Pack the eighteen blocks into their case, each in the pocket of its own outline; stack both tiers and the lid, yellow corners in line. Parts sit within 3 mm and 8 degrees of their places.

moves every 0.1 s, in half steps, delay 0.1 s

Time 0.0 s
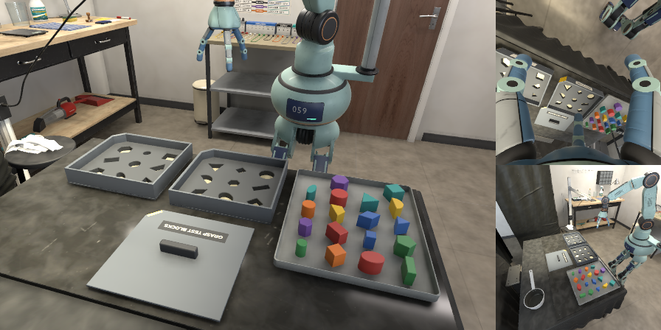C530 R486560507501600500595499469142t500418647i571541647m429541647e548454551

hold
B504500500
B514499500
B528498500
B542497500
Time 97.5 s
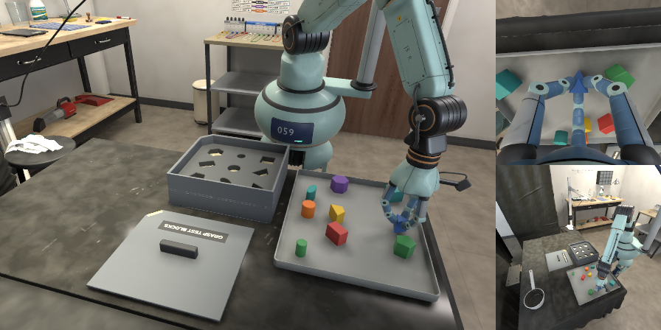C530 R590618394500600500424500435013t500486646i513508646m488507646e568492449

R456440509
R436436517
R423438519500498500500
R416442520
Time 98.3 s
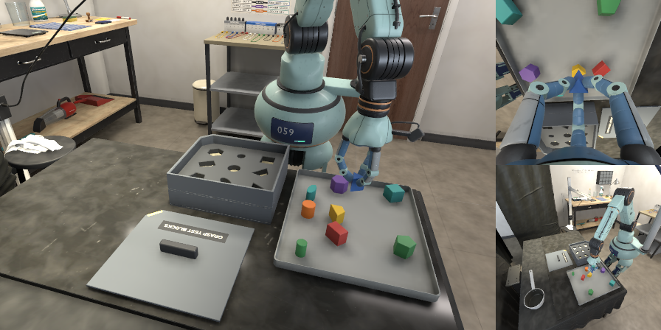C530 R561595401500600500425500434013t500486646i513508646m488507646e552473463

R401494522500498502500
R401500524
R401500524502498500500
R399500524502498500500
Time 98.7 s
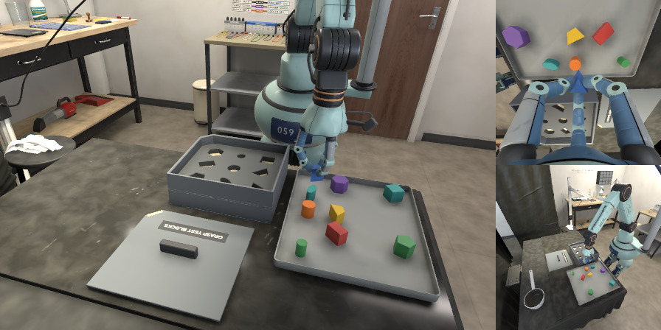C530 R539593406500600500426500433013t500486646i513508646m488507646e543469468

R401502524501496502500
R403506523
R410514522500498502500
R430530517
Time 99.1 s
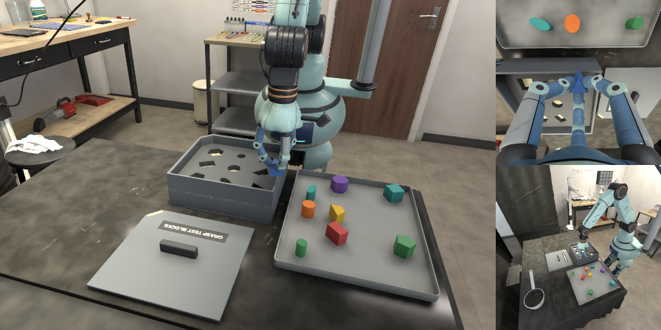C530 R515595412500600500428500431013t500486646i513508646m488507646e532469470

R454544511
R478540505
R493526502
R500512502
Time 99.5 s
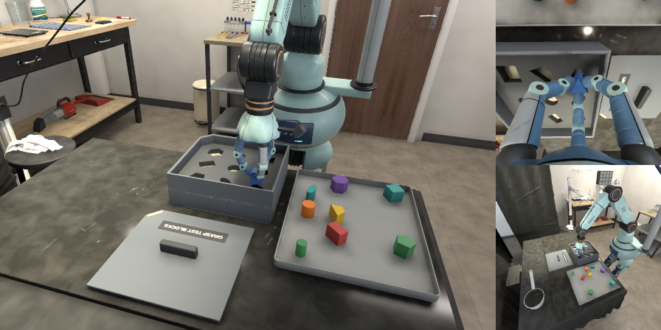C530 R508603414500600500428500431013t500486646i513508646m488507646e528473466

R500504500
hold
hold
hold
R500504498503502497500
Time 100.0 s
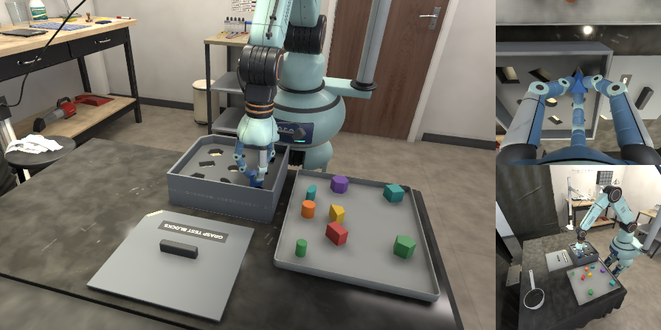C530 R508603414500600500428500431013t500486646i513508646m488507646e528473466

R500508498506504493500
R500510498
R500510500502500499500
R500510500
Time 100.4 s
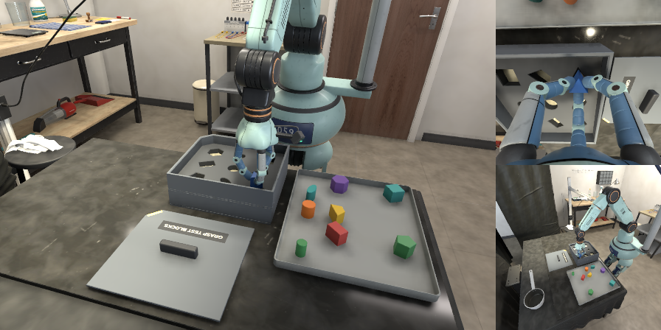C530 R509605414503600503427504432013t500486646i513508646m488507646e526475464

R500510500
R500510500
R500510500
R500510500
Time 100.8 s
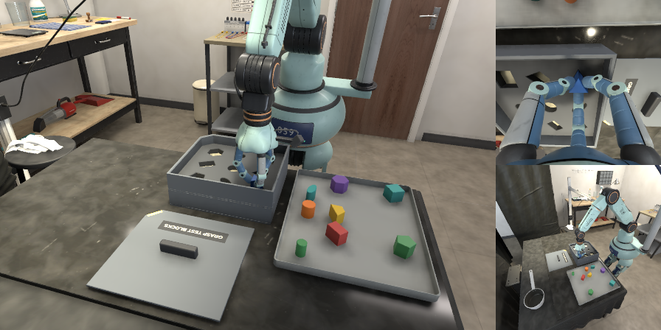C530 R509607414503600503427504432013t500486646i513508646m488507646e526476463

R500510500
hold
hold
hold
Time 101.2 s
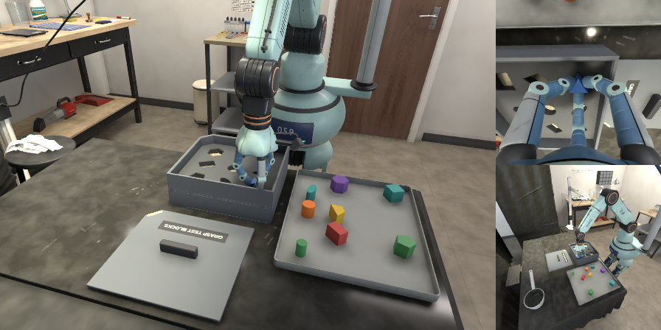C530 R509609414503600503427504432013t500486646i513508646m488507646e526477462

R500502500t500505498i494497497m506497497
Rt500499500i499500500m501500500
R500500500t500498500i502501500m498501500
R500498500t500496500i504502500m496502500
R500486500
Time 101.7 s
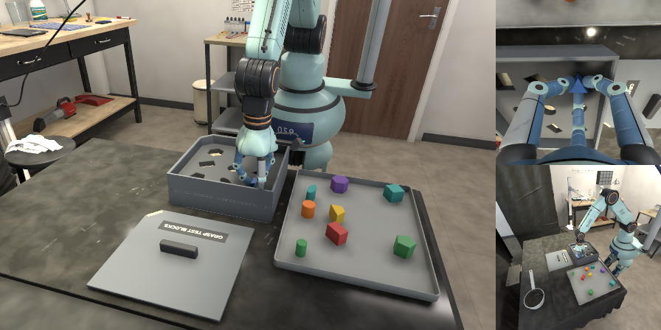C530 R509609414503600503427504432017t500484647i514508647m486508646e526477462

R500472500i502501500m498501500
R502460499t500499500
R504456491t500499500
R518468471m499501500
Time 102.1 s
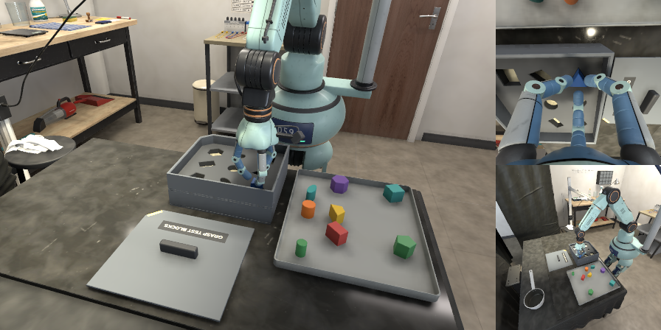C530 R509602413503600503427504432022t500481647i517510646m484509646e528473466

R531488450
R543502428500502502500
R551510412498502501500
R554524409498500501500
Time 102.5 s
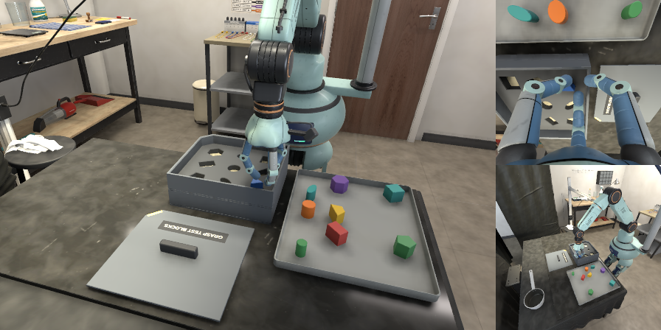C530 R515599403502600503426503432023t500480647i517510646m483510646e530476462

R553540414496500501500
R549554420496500501500
R543558428
R532546446496500501500
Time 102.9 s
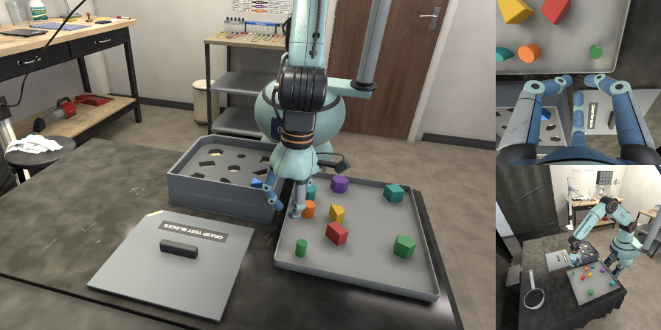C530 R527609382501600502426502433023t500480647i517510646m483510646e536493447

R522532462
R511516482
hold
hold
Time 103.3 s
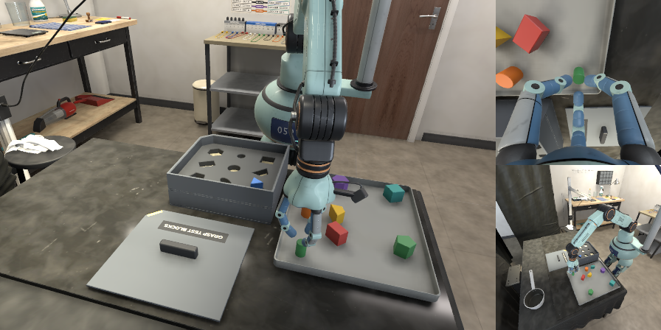C530 R532615375500600500426500432023t500480647i517510646m483510646e538498444

hold
Rt500498500i502501500m498501500
hold
R500510500
R500524500
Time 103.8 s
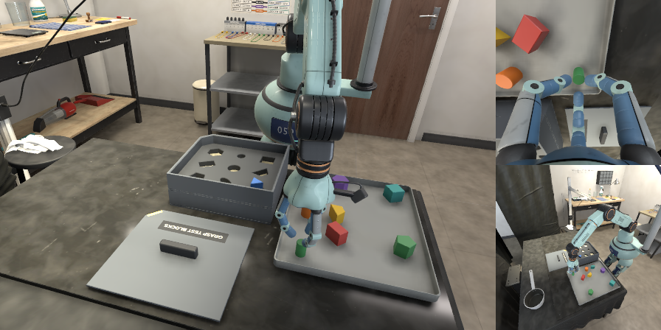C530 R531615376500600500426500432026t500479647i518510646m481511646e538499444

R500528498
R500524500
R500516500
hold
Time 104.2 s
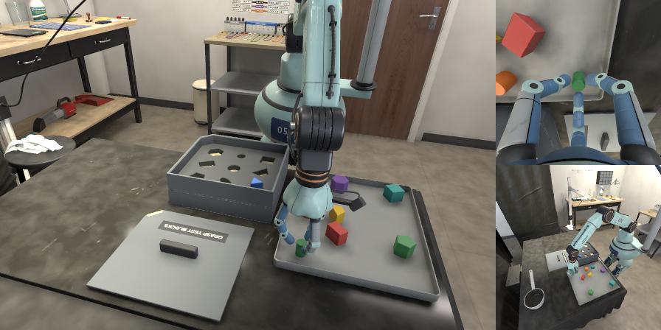C530 R532620376500600500426500432027t500478647i518511646m481511646e538502442

hold
R500500500
hold
Rt500505500i496498500m504498500
hold
Rt500505500i496498500m504497500
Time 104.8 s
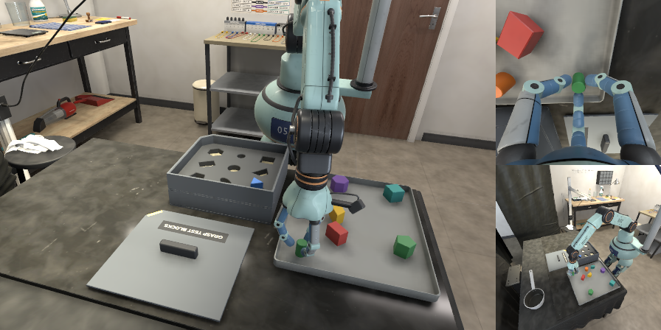C530 R532621375500600500426500432022t500482647i516510647m483510647e538502442

Rt500505500i496497500m504497500
Rt500501500i499499500m501499500
Rt500504498i494496497m505497497
Rt500508495i490494494m510494494
Rt500511495i487493493m512493493
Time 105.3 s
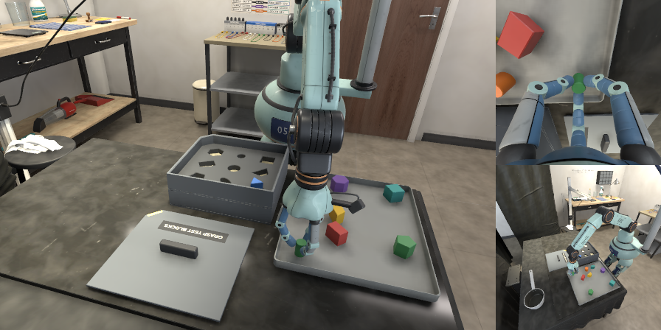C530 R532621375500600500426500432018t500484647i514508647m485509646e538502442

R500494500t500510495i488493493
R500482500
R497464505
R494446517
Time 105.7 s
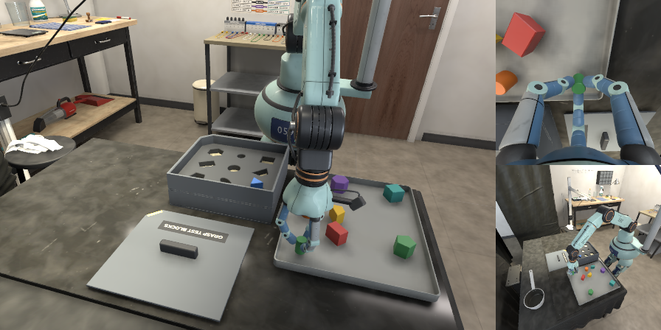C530 R531618375500600500426500432017t500484646i514508646m485509646e538501443

R487434534
R478432554
R470436571
R468442578
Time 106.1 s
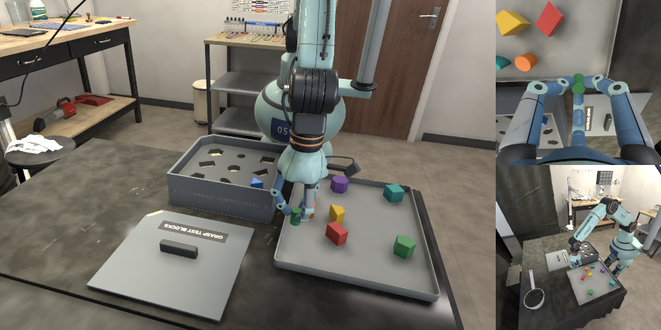C530 R527603387500600499426500432017t500484646i514508646m485509646e536484454

R467450582502498500500
R464460586
R461474589
R459488595
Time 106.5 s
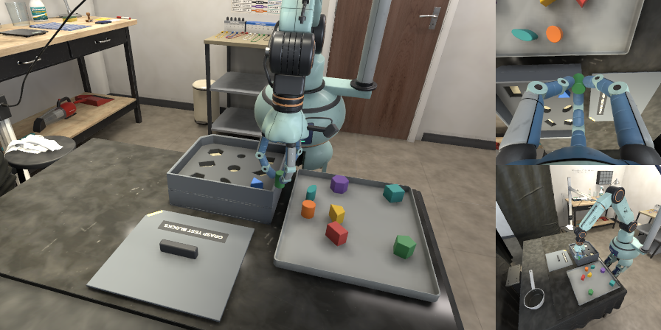C530 R519594406500600499427499432017t500484646i514508646m485509646e533470467

R459496595
R461500595502498500500
R461502595
R459500597
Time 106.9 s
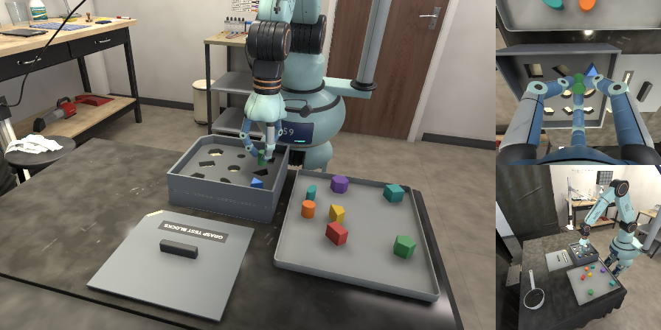C530 R510593427500600499428500431017t500484646i514508646m485509646e531463479

R460504593
R462510591500498500500
R467522582
R473540563
